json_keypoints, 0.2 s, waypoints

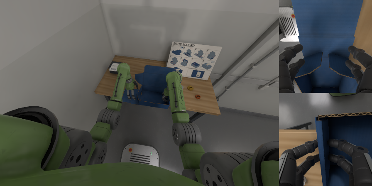R 516 -172 915, 1 -13 -99, 6 99 -13, 10, tips 18 -14 142, 18 12 140, -18 12 140, -18 -13 142. L 532 118 928, -2 -21 -98, 100 -5 -1, 96, tips 18 56 146, 18 -56 147, -18 -56 147, -18 56 146. Base. Head 8 56. Camera 104 10 1577, 55 8 -83, 14 -99 0
{"right": {"points": [515.1, -156.8, 1033.9, 515.0, -186.8, 916.7, 516.7, -157.3, 912.9], "thumb": [18.3, -14.1, 142.1], "index": [18.4, 11.6, 139.6], "middle": [-18.4, 12.3, 139.9], "ring": [-18.4, -13.1, 142.3]}, "left": {"points": [534.3, 143.2, 1045.4, 590.0, 115.4, 927.6, 474.1, 120.7, 928.6], "thumb": [18.1, 55.8, 146.2], "index": [18.4, -56.2, 146.6], "middle": [-18.4, -56.0, 146.7], "ring": [-18.4, 55.8, 146.4]}, "base": [0.0, 0.0, 0.000], "head": [0.141, 0.977]}

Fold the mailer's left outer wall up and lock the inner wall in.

{"right": {"points": [513.0, -156.2, 1035.2, 513.0, -186.1, 918.0, 514.7, -156.8, 914.3], "thumb": [18.3, -13.9, 142.0], "index": [18.4, 10.8, 139.9], "middle": [-18.4, 12.1, 140.0], "ring": [-18.4, -12.1, 142.0]}, "left": {"points": [531.3, 143.8, 1046.6, 587.3, 115.8, 928.8, 470.9, 121.1, 929.9], "thumb": [18.0, 55.8, 146.1], "index": [18.4, -56.6, 146.2], "middle": [-18.4, -55.4, 146.5], "ring": [-18.4, 56.1, 146.4]}, "base": [-0.1, -0.2, -0.001], "head": [0.135, 0.977]}
